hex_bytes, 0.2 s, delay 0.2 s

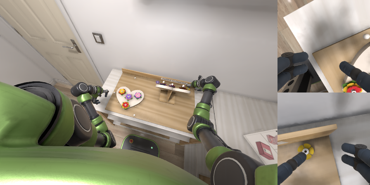R 527 753 497, 32 90 30, 90 -18 -40, 62, tips 0 -40 139, 12 39 140, -12 39 140. L -302 699 353, 0 100 0, 72 0 69, 53, tips 0 36 133, 12 -34 134, -12 -35 135. Base. Camera 811, 0 86 51, 100 0 0

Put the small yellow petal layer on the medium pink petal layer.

80780D8CB800800800821800800800800800800800800800800800800800800800932800800800800800800800800800800800800
